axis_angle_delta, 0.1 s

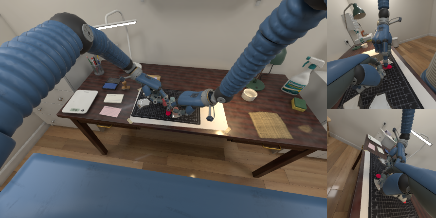R 642 -39 24, 12 4 -99, 43 90 9, 0, tips 56 124 151, 50 176 194, 9 64 103, -19 60 95. L 708 165 19, -26 -12 -96, -13 99 -9, 0, tips 56 -124 151, 50 -176 193, 9 -65 103, -18 -60 95. Camera 101 12 701, 64 9 -76, 15 -99 0

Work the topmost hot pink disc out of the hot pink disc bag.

right position: 0.7 0.0 -0.2; rotation: 0.40 -0.81 -0.43 0.4; thumb: 0.0 0.0 0.0; index: 0.0 0.0 0.0; middle: 0.0 0.0 0.0; ring: 0.0 0.0 0.0
left position: 0.0 0.0 -0.1; thumb: 0.0 0.0 0.0; index: 0.0 0.0 0.0; middle: 0.0 0.0 0.0; ring: 0.0 0.0 0.0
